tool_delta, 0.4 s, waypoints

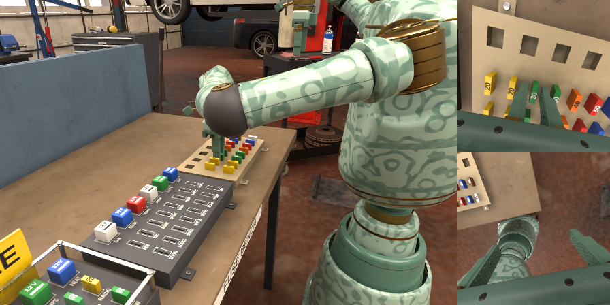R 239 127 1065, 0 100 0, 36 0 93, 110. L -33 385 791, 1 100 -1, 36 0 93, 20. Base. Camera 427, 0 43 90, 100 1 0

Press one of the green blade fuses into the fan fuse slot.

R500500500 L500500495500501500480 B500500500
